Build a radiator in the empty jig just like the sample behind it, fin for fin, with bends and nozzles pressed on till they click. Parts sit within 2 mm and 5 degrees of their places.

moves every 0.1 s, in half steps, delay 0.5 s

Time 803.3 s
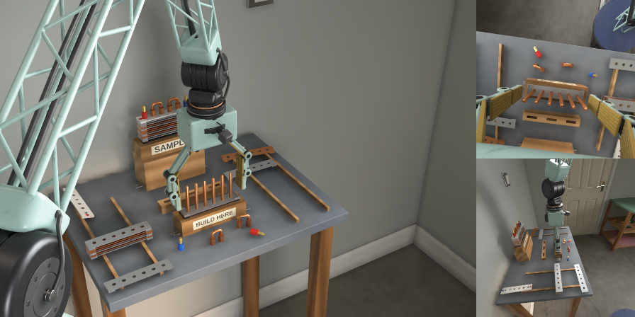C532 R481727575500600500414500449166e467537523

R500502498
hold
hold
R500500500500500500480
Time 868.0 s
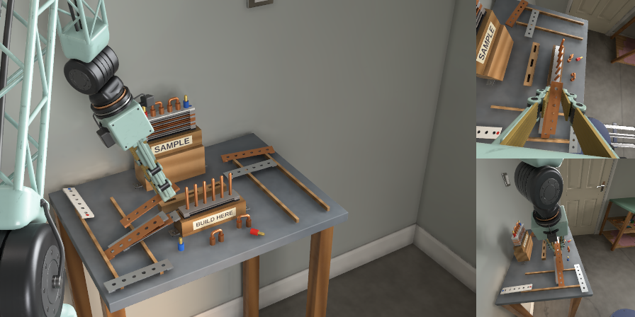C532 R456708561535594505549486414031e428519514

R573480540500500527500
R583488544505498528500
R590498548509498527500
R576512541511498522500
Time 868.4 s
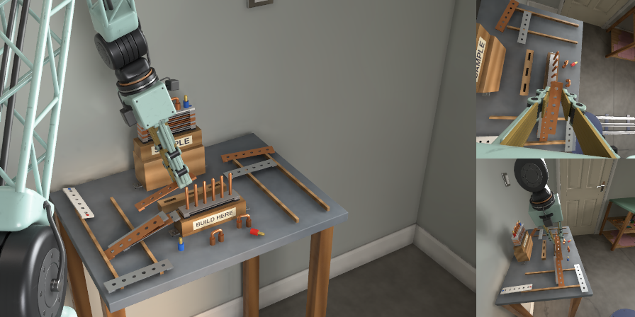C532 R467703567527596495546482413031e440519514

R549524525510498516500
R523528511508498506500
R507522502
R500510498
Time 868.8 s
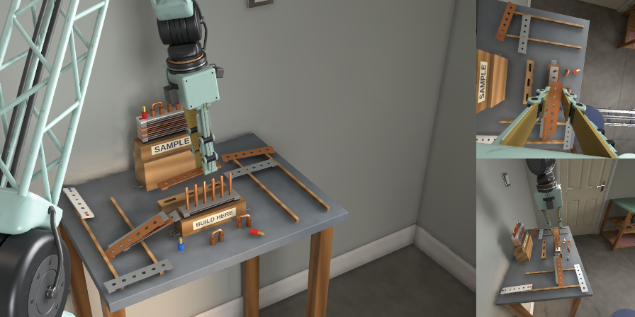C532 R484700577508600495549492413031e460521512

R500502498502500500500
hold
hold
R498502500
